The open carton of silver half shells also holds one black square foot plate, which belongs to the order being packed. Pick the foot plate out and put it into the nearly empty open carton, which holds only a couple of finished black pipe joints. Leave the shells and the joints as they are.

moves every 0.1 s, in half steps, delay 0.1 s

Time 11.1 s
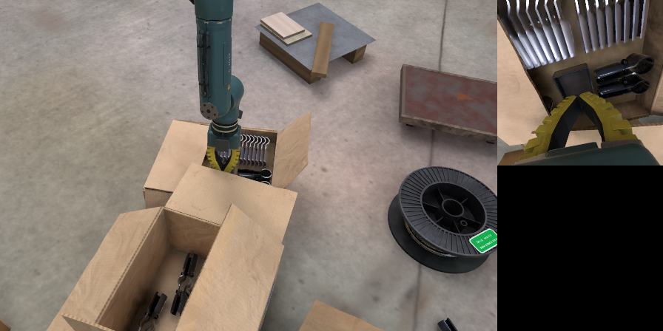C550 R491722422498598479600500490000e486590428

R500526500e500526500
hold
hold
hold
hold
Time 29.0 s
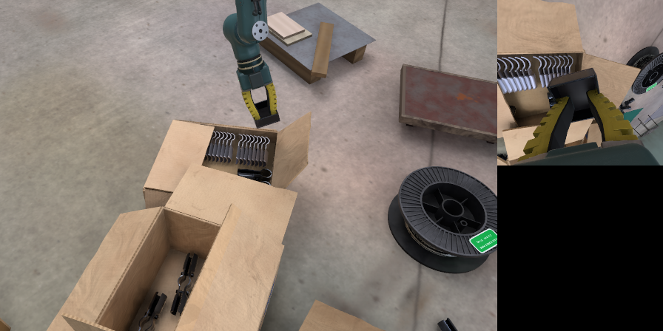C550 R519693449533589468593476529024e508567485

R514492463499468508500
R508492455499468508500
R509492457502468509500
R519488462503464510500
R521490456501466507500e488490469
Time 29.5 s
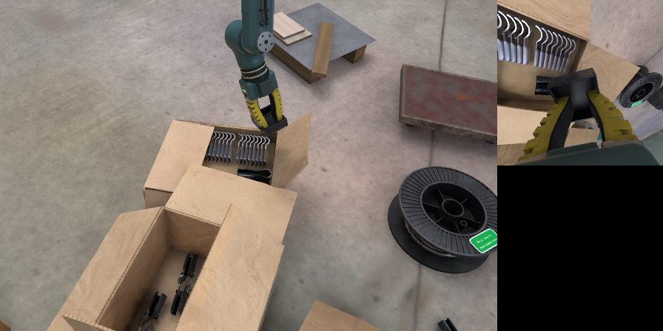C550 R522691440535591479581482556025e506561460

R519492452501468507500
R513492462501468507500e505500481
R518490455499468506500e506502488
R517492456501468507500e507504487
R512492463501474507500e507504489
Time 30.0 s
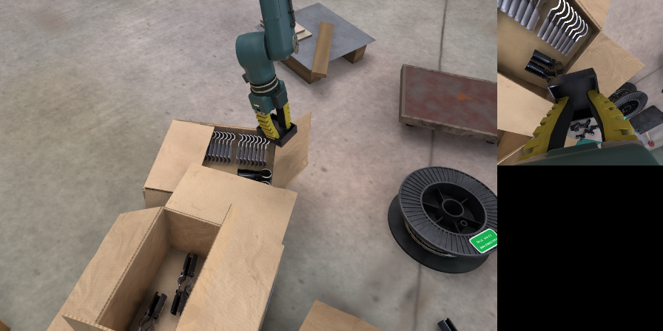C550 R527689428533594490561486578025e507562457

R509494473499480506500e502506496
R504498486
hold
hold
R500498500
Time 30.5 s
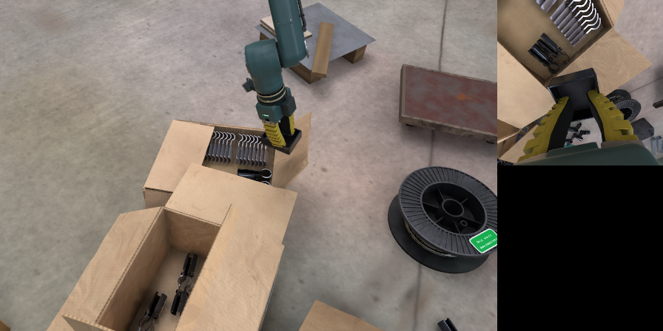C550 R529688423531595494551488585025e508563456

hold
hold
hold
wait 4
B502500500
B503500500
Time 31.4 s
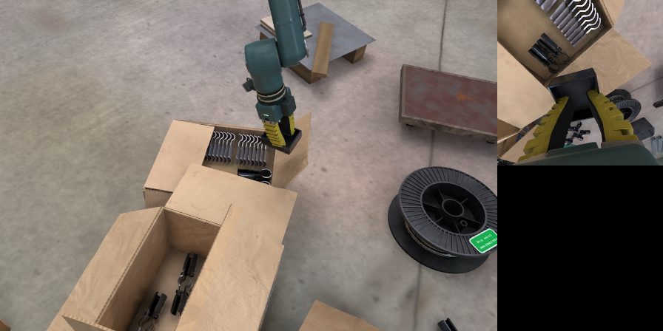C550 R529688423531595494551488585025e507563456

B503500500
R500500500500498500500 B504500500
B505500500
B506500500
R499498498 B507500500
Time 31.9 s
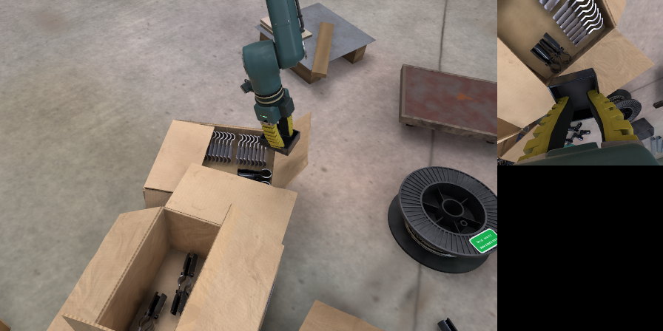C550 R527688422531595494551488585025e506563454

B508500500
B508500500
B509500500
B510500500
B510500500
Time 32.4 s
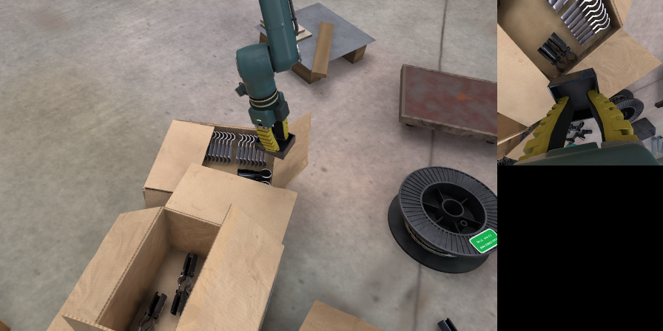C550 R524688418531595494551488585025e502563451

B510500500
B510500500
B510500500
B510500501
B510500501
